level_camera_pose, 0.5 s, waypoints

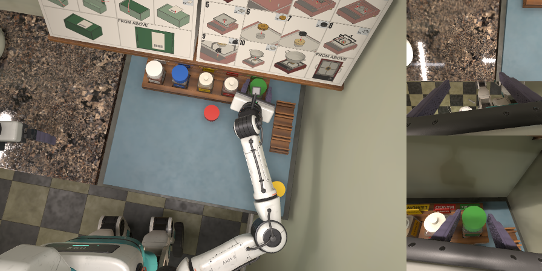R 198 1028 326, 27 69 67, 93 0 -36, 69. L -500 880 120, 0 100 0, 100 0 -2, 128. Base. Camera 1158, 1 99 15, 100 -1 0
R550757331527569567593500464069 L375720280500600500600500498128 B500500500

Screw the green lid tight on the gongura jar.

R549757332527569567593500463029
